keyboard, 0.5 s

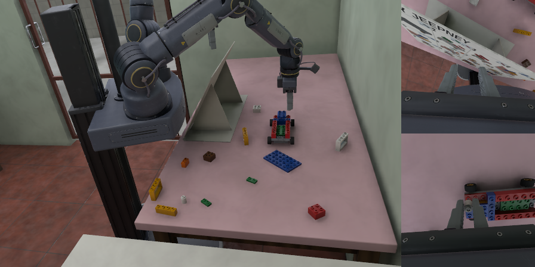R 262 588 1150, 0 100 0, -24 0 -97, 14. L -2 360 1297, 0 100 0, 10 0 -100, 36. Base. Camera 1417, -7 50 86, 99 14 0

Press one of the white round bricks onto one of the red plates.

R> f7 x14
